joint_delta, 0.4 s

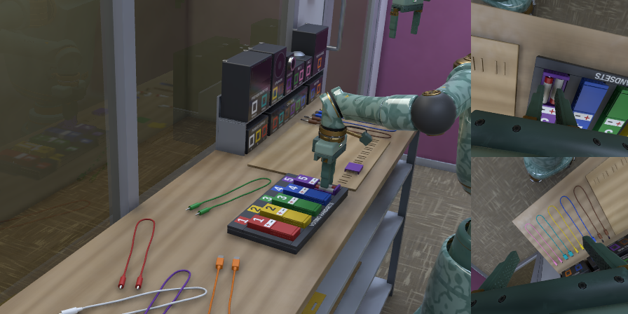R joints 139 38 -104 99 -99 117 -151, 478 -186 1109, 0 0 -100, 19 98 0, 110. L joints 98 100 -101 120 110 -92 59, 341 482 843, 0 1 -100, -18 98 1, 19. Torso joints 244. Base. Camera -378 1810 1555, 56 -73 -40, -78 -62 4

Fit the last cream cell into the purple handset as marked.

R501499500498500501499500 L501496534523542459466499 B500500500
